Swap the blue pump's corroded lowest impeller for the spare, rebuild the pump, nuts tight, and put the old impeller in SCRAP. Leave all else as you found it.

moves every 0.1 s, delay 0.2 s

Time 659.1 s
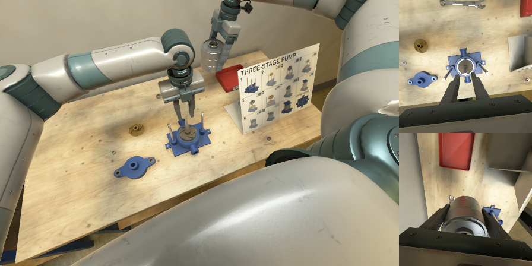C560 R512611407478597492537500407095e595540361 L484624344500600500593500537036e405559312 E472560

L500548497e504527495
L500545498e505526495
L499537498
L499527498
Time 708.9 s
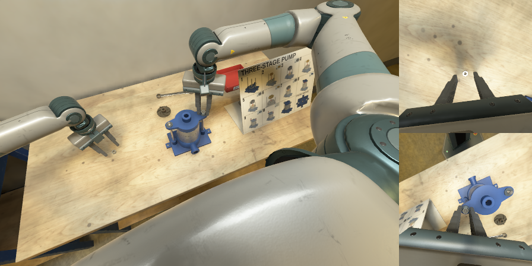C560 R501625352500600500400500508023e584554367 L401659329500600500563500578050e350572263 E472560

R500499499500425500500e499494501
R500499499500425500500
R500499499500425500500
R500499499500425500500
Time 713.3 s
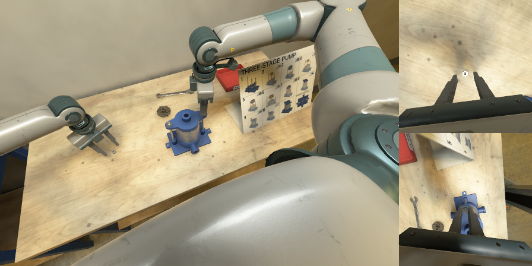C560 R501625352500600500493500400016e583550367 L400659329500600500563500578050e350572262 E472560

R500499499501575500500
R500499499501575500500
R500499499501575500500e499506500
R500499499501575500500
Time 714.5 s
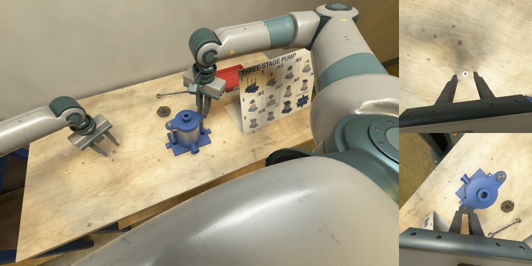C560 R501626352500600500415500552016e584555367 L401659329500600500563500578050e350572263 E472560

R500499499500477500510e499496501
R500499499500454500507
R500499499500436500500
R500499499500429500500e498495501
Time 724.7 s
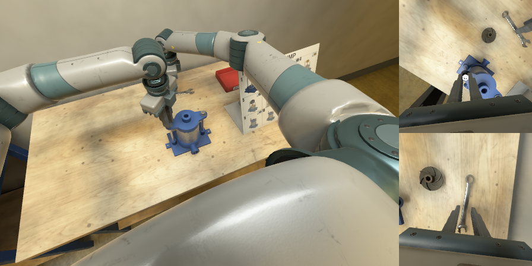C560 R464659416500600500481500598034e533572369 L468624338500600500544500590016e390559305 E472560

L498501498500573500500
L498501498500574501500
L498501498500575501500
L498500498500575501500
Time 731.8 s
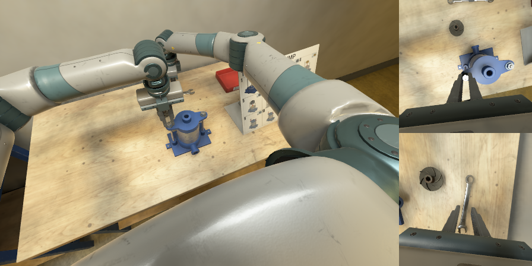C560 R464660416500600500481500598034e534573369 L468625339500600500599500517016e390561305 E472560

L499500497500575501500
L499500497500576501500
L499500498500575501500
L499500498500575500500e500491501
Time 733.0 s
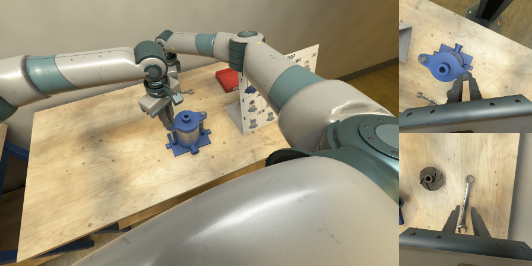C560 R464660416500600500481500598034e533573369 L468626338500600500432500427016e390552306 E472560

L499500500501575500500
L499500500501575500500
L499501500501575500500
L500501500501575500500e501493501
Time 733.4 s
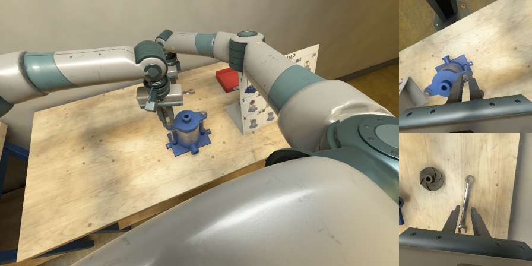C560 R464660416500600500481500598034e533573369 L468626338500600500400500501016e390550307 E472560

L500501500501573500500
L500501500500555500500
L500500500500532500500
hold
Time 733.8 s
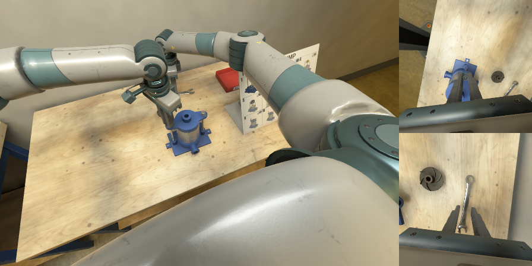C560 R464659416500600500481500598034e533573369 L468625338500600500432500574016e390547307 E472560

hold
hold
hold
L500499499
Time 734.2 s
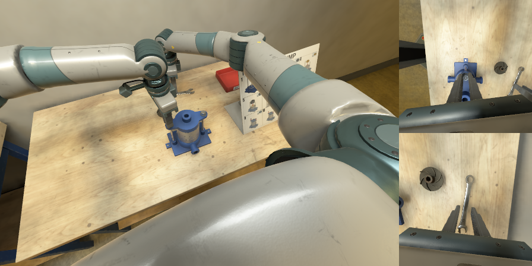C560 R464659416500600500481500598034e534572369 L468625338500600500448500585016e390546307 E472560

hold
hold
hold
L500499499500500500500
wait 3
L500500499501478500510
L501500499501456500507
L501500499500437500500
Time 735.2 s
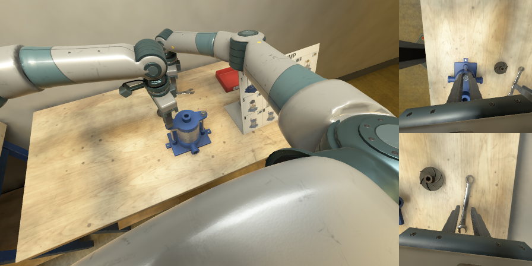C560 R464659416500600500481500598034e534572369 L468625338500600500447500585016e390546307 E472560

L500500498500429500500
L500500498500426500500e498504499
L500500498501425500500
L500499499501425500500
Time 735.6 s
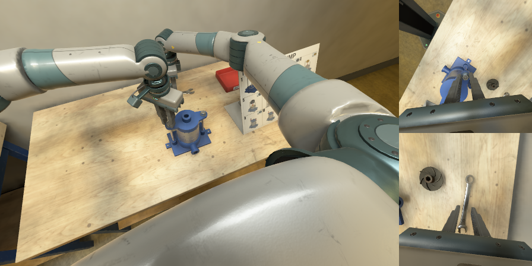C560 R464659416500600500481500598034e534572369 L468625338500600500406500534023e390548307 E472560

L500499499500425500500
L500499499500425500500
L499499499500425500500
L499499498500425500500
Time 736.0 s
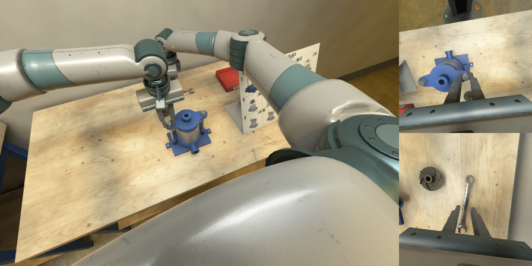C560 R464659416500600500481500598034e534572369 L468625338500600500411500454023e390549307 E472560

L499499498500425500500e499506499
L500499498500425500500
L500499498500425500500
L500499498500425500500
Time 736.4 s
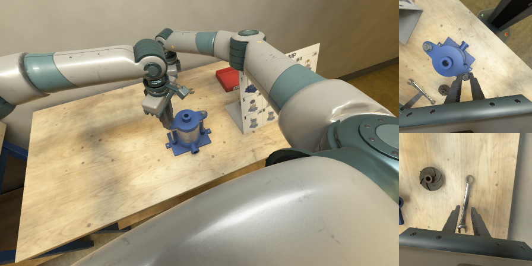C560 R464659416500600500481500598034e534572369 L468625338500600500474500403023e390551306 E472560

L500499499500425500500
L500499499500425500500
L500500499500425500500e500508499
L499500498500425500500
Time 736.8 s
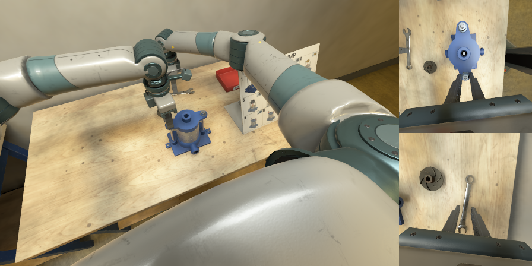C560 R464659416500600500481500598034e534572369 L468625338500600500554500416023e390553306 E472560

L499499498500425500500
L499499498500425500500
L500499498500425500500
L500499499500425500500e501510499
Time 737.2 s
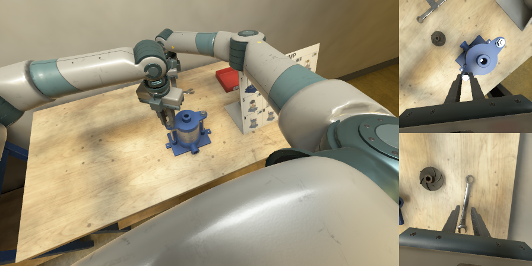C560 R464659416500600500481500598034e534572369 L468625338500600500599500483023e390556306 E472560

L500499499500425500500
L500499499500426500500
L500499498500441500500
L500500498500464500500
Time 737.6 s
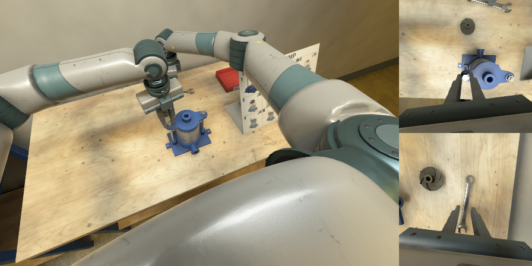C560 R464659416500600500481500598034e534572369 L468625338500600500579500561023e390559305 E472560

hold
hold
hold
hold
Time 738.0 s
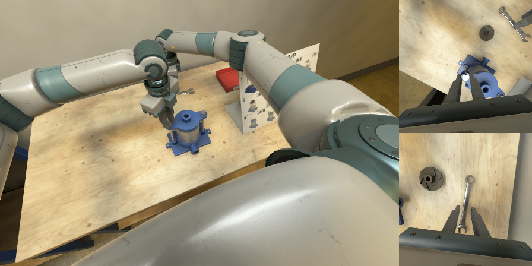C560 R464659416500600500481500598034e534572369 L468625338500600500548500588023e391562305 E472560

L499499498501523500477e498494500
L499499498501546500500
L498498499501565500500
L499498499500572500500
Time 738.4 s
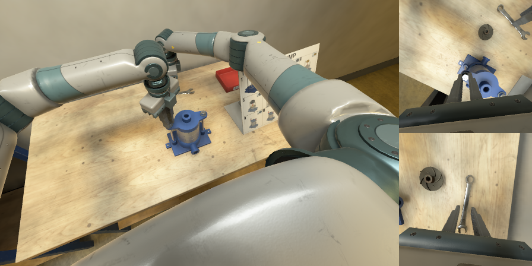C560 R464659416500600500481500598034e534572369 L468625338500600500557500582016e391562305 E472560

L499498499500574500500
L499498499500575500500e499489501
L499498499500575500500
L499498499501575500500
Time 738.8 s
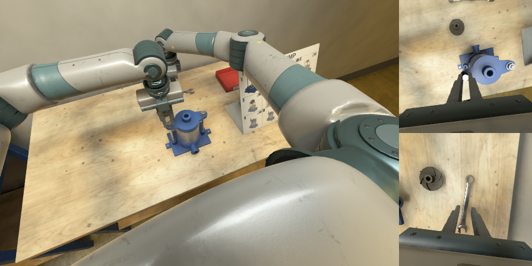C560 R464659416500600500481500598034e534572369 L468625338500600500598500519016e390559305 E472560

L499498499501575500500
L499498499501575500500
L499498499501575501500e499489501
L499498499501575501500
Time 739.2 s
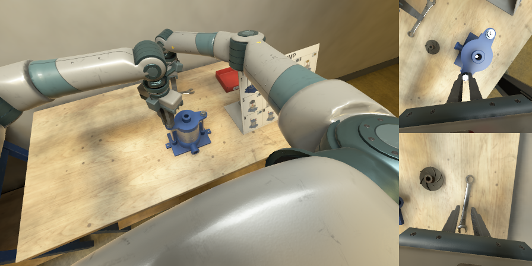C560 R464659416500600500481500598034e533572369 L468626338501600500580499440016e389556306 E472560

L499498499501575501500
L499498499501575500500
L499498499501575500500
L499498498501575500500
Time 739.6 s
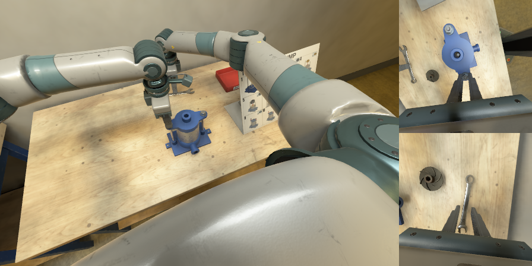C560 R464659416500600500481500598034e534572369 L468625338500600500510500400016e390552306 E472560

L499498498501575500500e499492500
L499498498501575500500
L499498498501575500500
L499498498501575500500
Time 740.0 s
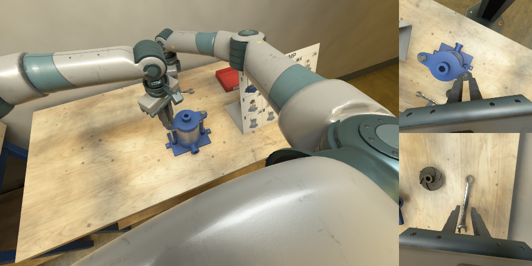C560 R464659416500600500481500598034e534572369 L468625338500600500433500426016e389551306 E472560

L499498498501575500500
L499498498500575500500
L499498498500575501500e501493501
L499498498500575501500
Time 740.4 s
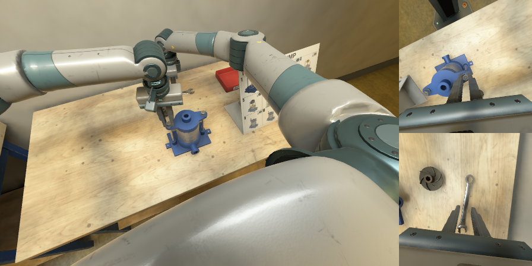C560 R464659416500600500481500598034e533572369 L468625338500600500400500499016e389549306 E472560

L499497498501574500500
L499497498500557500500
L499497498500534500500
hold
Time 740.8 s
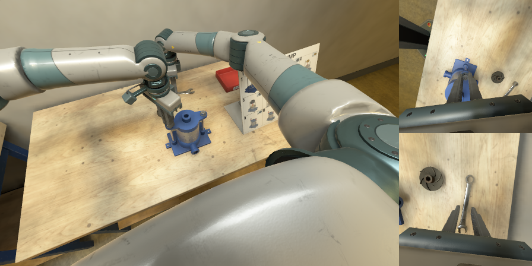C560 R464659416500600500481500598034e533572369 L468625338500600500431500573016e390547306 E472560

hold
hold
hold
L499497498500477500510
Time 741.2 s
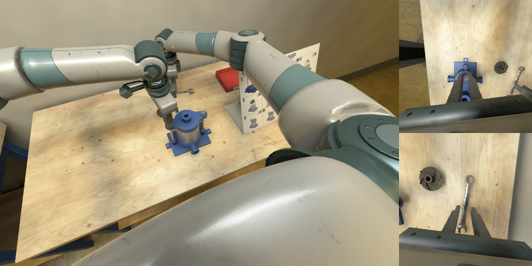C560 R464659416500600500481500598034e534572369 L468625338500600500447500585016e390547306 E472560

L499497498500454500507
L499498498500435500500e500501500
L499500498500428500500
L500500499500426500500
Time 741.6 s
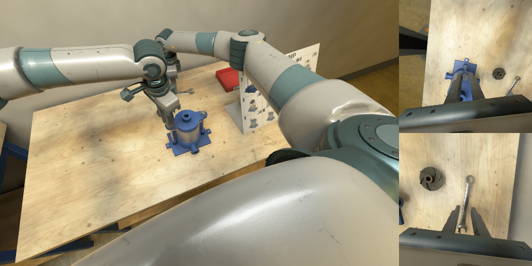C560 R464659416500600500481500598034e534572369 L468625338500600500426500567023e390547306 E472560

L500499499500425500500
L500499498500425500500
L499499498500425500500
L500499498500425500500
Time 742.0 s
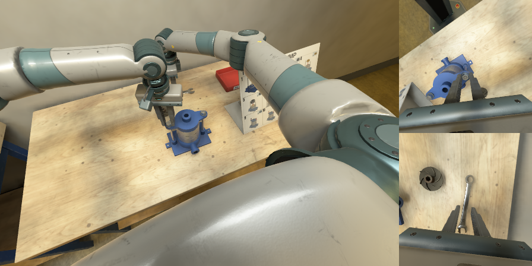C560 R464659416500600500481500598034e534572369 L468624338500600500400500492023e390547306 E472560

L499499499500425500500e499505499
L500499499500425500500
L500499499500425500500
L500500498500425500500
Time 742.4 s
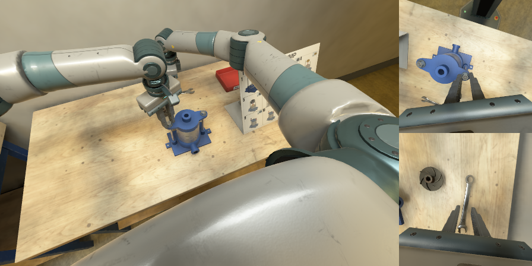C560 R464659416500600500481500598034e534572369 L468625338500600500439500421023e390550306 E472560

L500499498500425500500
L499499498500425500500e499506499
L499499498500425500500
L500499498500425500500
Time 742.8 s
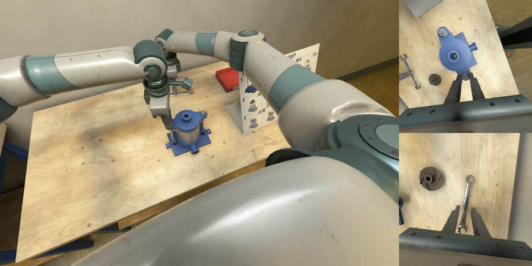C560 R464659416500600500481500598034e534572369 L468625338500600500517500401023e390553306 E472560

L500499499500425500500
L500499499500425500500
L500499499500424500500
L500499498500424499500e499509498
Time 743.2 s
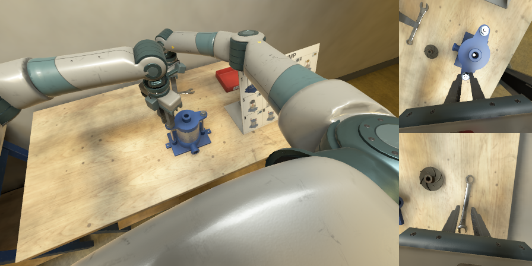C560 R464659416500600500481500598034e534572369 L468625338500600500584500446023e390554306 E472560

L500499498500425499500
L499499498500425500500
L499500498500425500500
L500499499500426500500
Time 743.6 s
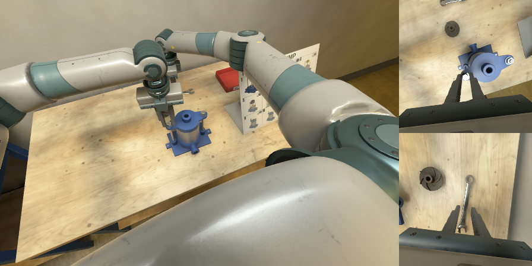C560 R464659416500600500481500598034e534573369 L468625338500600500597500526023e390558305 E472560

L500499499500444500500e500508499
L500499498500466500500
hold
hold
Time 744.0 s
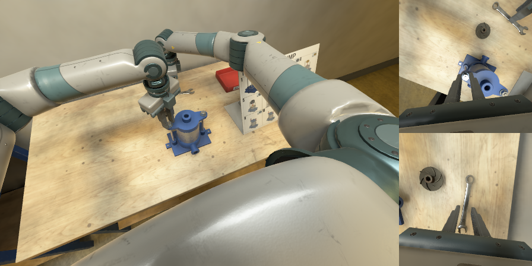C560 R464659416500600500481500598034e534572369 L468625338500600500554500584023e390561305 E472560

hold
hold
L499499499500523500477
L499499499500547500500
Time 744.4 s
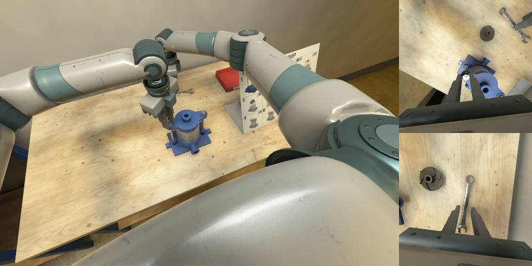C560 R464659416500600500481500598034e534572369 L468625338500600500547500588023e390561305 E472560

L499499499500565500500
L499499498500572500500e499489501
L499499498500574500500
L499499498500575500500
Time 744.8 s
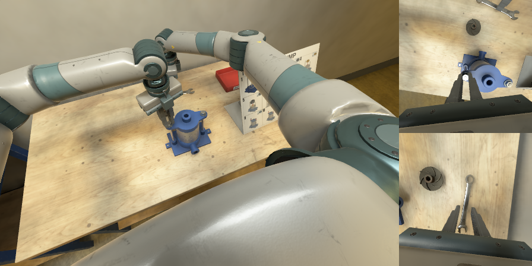C560 R464659416500600500481500598034e534572369 L468625338500600500583500556016e390560305 E472560

L499499498500575500500
L499499498500575500500
L499499498500575500500e500492501
L499499498500575500500
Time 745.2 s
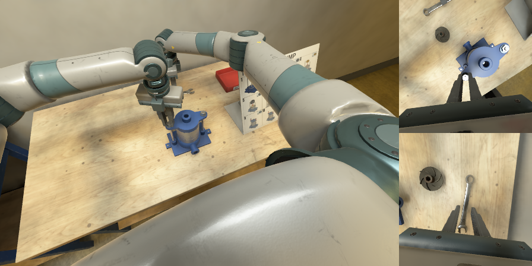C560 R464659416500600500481500598034e533572369 L468625338500600500597500477016e390557306 E472560

L499499498501575500500
L499499498501575500500
L499499498501575500500e500490501
L499499498501575501500
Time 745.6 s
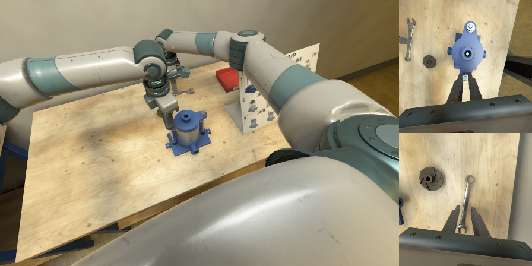C560 R464659416500600500481500598034e533572369 L468625338500600500549500413016e390554306 E472560

L499499499501575501500
L499499499500575501500
L499499499500575500500
L499499499500575500500
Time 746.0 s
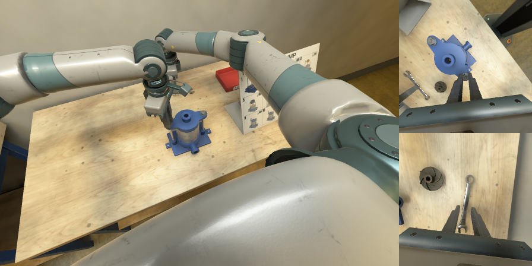C560 R464659416500600500481500598034e534572369 L468625338500600500469500405016e390551306 E472560

L499499499500575500500e499493500
L499499499501575500500
L499499499501575500500
L499499499501575500500
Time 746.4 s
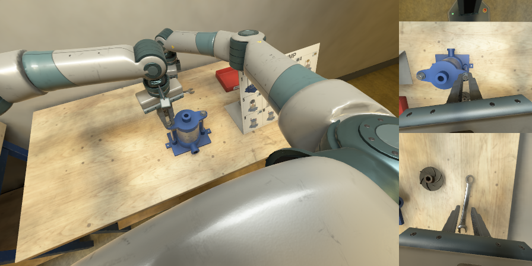C560 R464659416500600500481500598034e534572369 L468625338500600500409500459016e390549306 E472560

L499499499501576500500
L499499499501576500500
L499499499500574500500e500496500
L499499499500556500500
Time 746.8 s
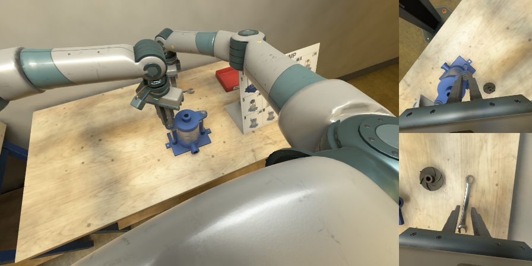C560 R464659416500600500481500598034e534572369 L468625338500600500408500540016e390548307 E472560

L499499499500534500500
hold
hold
hold
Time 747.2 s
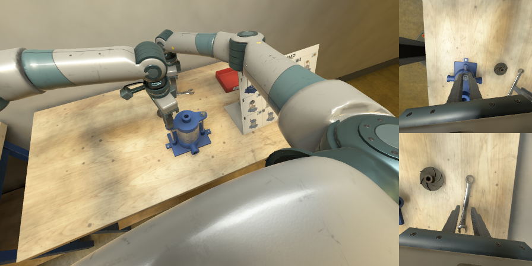C560 R464660416500600500481500598034e533573369 L468626338500600500446500584016e390548307 E472560

hold
L499499499500476500510
L499499499500453500507
L499499499500434500500e500502500
